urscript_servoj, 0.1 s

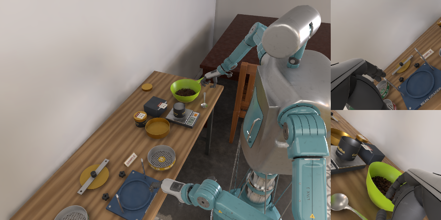R joints -54 88 -6 78 48 28 47, 301 -579 105, 19 16 -97, 98 0 19, 16, tips 17 24 107, 17 67 108, 6 44 75. L joints -3 60 -4 119 50 -43 11, 452 329 247, 28 -10 -95, -90 32 -30, 96, tips 15 12 123, 21 -106 124, 4 -106 125. Torso joints 441. Base. Camera 346 786 1076, 14 -74 -65, -99 -14 -6
servoj([-0.9441, 1.5315, -0.0969, 1.3699, 0.8307, 0.4875, 0.8121]) # right
rq_move(212) # right
set_thumb([0.017, 0.024, 0.107]) # right
set_index([0.017, 0.067, 0.108]) # right
set_middle([0.006, 0.044, 0.075]) # right
servoj([-0.0531, 1.0409, -0.0617, 2.0817, 0.8780, -0.7468, 0.1849]) # left
rq_move(0) # left
set_thumb([0.015, 0.012, 0.123]) # left
set_index([0.021, -0.106, 0.124]) # left
set_middle([0.004, -0.106, 0.125]) # left
set_torso([0.441])
set_base([0.000, 0.000, 0.0000])

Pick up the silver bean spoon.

servoj([-0.7384, 1.4812, -0.3006, 1.2996, 0.7464, 0.5339, 0.8619]) # right
rq_move(219) # right
set_thumb([0.017, 0.026, 0.106]) # right
set_index([0.017, 0.065, 0.107]) # right
set_middle([0.006, 0.044, 0.074]) # right
servoj([-0.0517, 1.0402, -0.0636, 2.0797, 0.8783, -0.7458, 0.1834]) # left
